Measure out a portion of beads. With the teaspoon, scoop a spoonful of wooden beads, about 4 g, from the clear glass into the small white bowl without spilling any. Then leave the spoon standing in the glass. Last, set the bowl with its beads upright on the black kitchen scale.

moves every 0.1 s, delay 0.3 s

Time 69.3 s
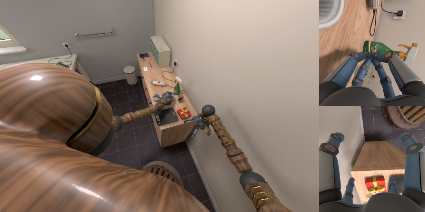C555 R581719343500600500415500552195t500390679i609500679m500609679r391500679e611655243 L533723443548533581445440558004t500511678i511500678m500487678r489500678e426659323

L500499498506500498500e531519468
L498503496505499500500e521511481
L497500498505499500500e510504494
L499496498506500500500e503500502
L501493499507500501500
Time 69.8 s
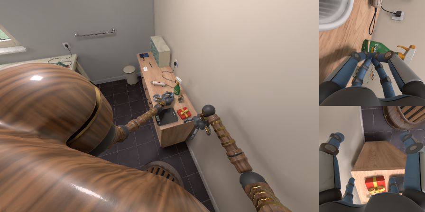C555 R581719343500600500415500552195t500390679i609500679m500609679r391500679e611655244 L533724444551524583440441554004t500511678i511500678m500487678r489500678e438668308

L501493498506500503500
L500494499504500502500
hold
hold
hold
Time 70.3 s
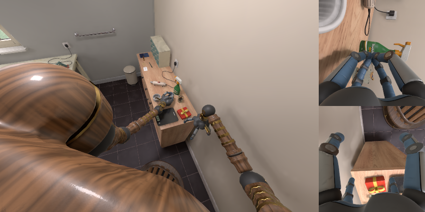C555 R581719343500600500415500552195t500390679i609500679m500609679r391500679e611655243 L533722443551517585442435548004t500511678i511500678m500487678r489500678e438668308

hold
L499499498
hold
L499499499
hold
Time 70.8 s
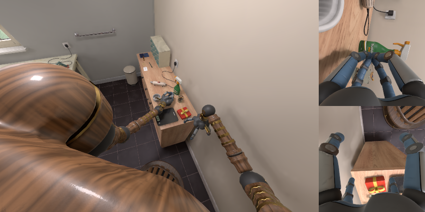C555 R581719343500600500415500552195t500390679i609500679m500609679r391500679e611655243 L533722443551517585442435548004t500511678i511500678m500487678r489500678e438668308

hold
hold
L500497498
L499496498499500501500
L499495499498500501500
L499492499498500500500t501489493r517499489
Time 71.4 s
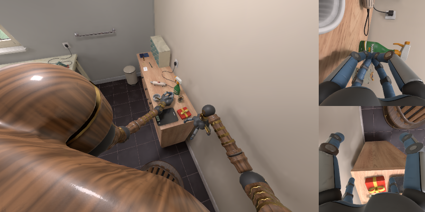C555 R581719343500600500415500552195t500390679i609500679m500609679r391500679e611655243 L533722443551517585442435548004t500511678i511500678m500487678r489500678e438668308

L497490499498500500500t501489493
L493489499498500500500t501489493
L488489499498500501500t501489493
L484488500498499501500t501489494
L480488500498499500500t501489494
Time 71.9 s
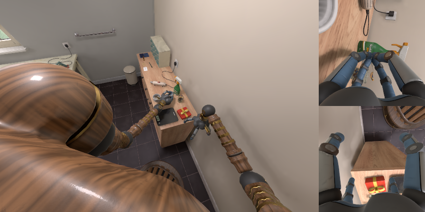C555 R581719343500600500415500552195t500390679i609500679m500609679r391500679e611655243 L531718444551521584442436551004t500511678i511500678m500487678r489500678e446672298

L476488502498499500500t501489494
L472489503t501489493
L470491503t501489493
L468492503500500500500t501489493
L469494502t501489494
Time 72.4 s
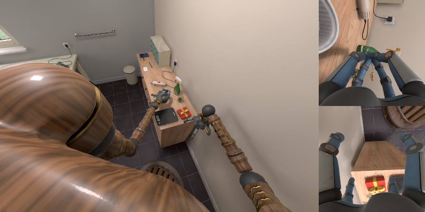C555 R581719343500600500415500552195t500390679i609500679m500609679r391500679e611655244 L519712445550525583443437553004t500511678i511500678m500488678r489500678e453674288

L468496503t501489494
L467499503t501489494
L466501503t501489493
L467503503t501489493
L467506503t501489493
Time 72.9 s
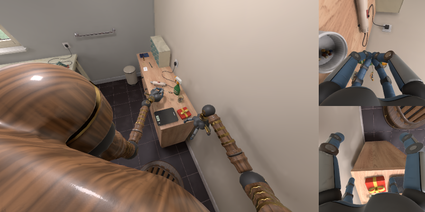C555 R581719343500600500415500552195t500390679i609500679m500609679r391500679e611655244 L501710447550525583443437553004t500511678i511500678m500488678r489500678e452674286

L468507502t501489493
L469509502t501489493
L470510502t501489494
L472511502t501489494r517498490
L475511502t501489494
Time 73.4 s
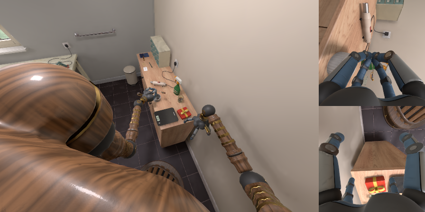C555 R581719343500600500415500552195t500390679i609500679m500609679r391500679e611655244 L483714449550525583443437553004t500511678i511500678m500488678r489500678e449674288

L479510502t501489493
L482509501t501489493r517498489
L485508500t501489493
L489506500t501489493
L492504500t501489493
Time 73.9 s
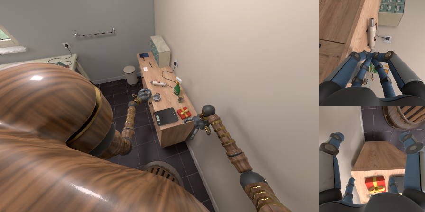C555 R581719343500600500415500552195t500390679i609500679m500609679r391500679e611655243 L470721450550525583443437553004t500511678i511500678m500487678r489500678e443673292

L495502499t501489493
Lt502489493
Lt502489494
L500498499t502489494
Lt502489494
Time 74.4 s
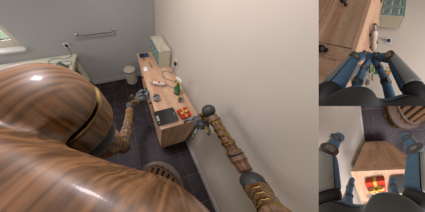C555 R581719343500600500415500552195t500390679i609500679m500609679r391500679e611655243 L466723451550525583443437553004t500511678i511500678m500487678r489500678e442672294

Lt502489493
L500499499501500503500t502489493
L500499499502500506500t502489493
L501497498505500508500t502489493
L501495498507500510500t502489494
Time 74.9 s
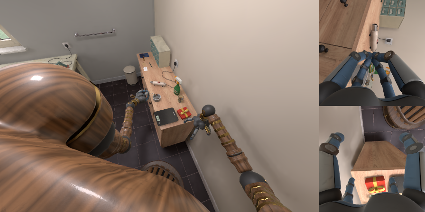C555 R581719343500600500415500552195t500390679i609500679m500609679r391500679e611655243 L466724451549525583444436553004t500511678i511500678m500487678r489500678e442672294

L501495498509501512500t502489494
L501494498510501513500t502489494
L502494498511501513500t502489493
L504493498511502514500t502489493
L505491497511502514500t502489493
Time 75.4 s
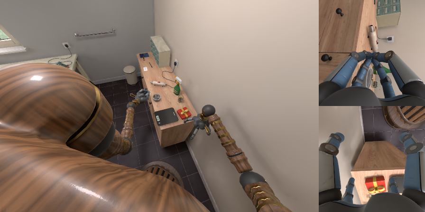C555 R581719343500600500415500552195t500390679i609500679m500609679r391500679e611655244 L466722451545523586459419543004t500511678i511500678m500487678r489500678e444673291

L506490496511502514500t502489493
L507489496510502515500t502489494
L508487496510502515500t502489494
L509486495510502515500t502489494
L510486494510502515500t502489493
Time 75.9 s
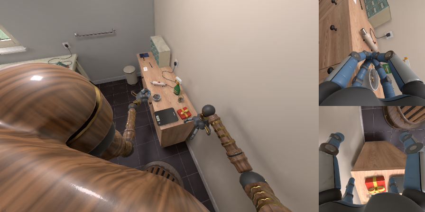C555 R581719343500600500415500552195t500390679i609500679m500609679r391500679e611655244 L468717450543518589486404526004t500511678i511500678m500487678r489500678e448674288

L511485494509501515500t502489493
L512485493508500516500t502489493
L513485493507500516500t502489493
L513485493507500515500t502489493
L509487495505500510500t502489494
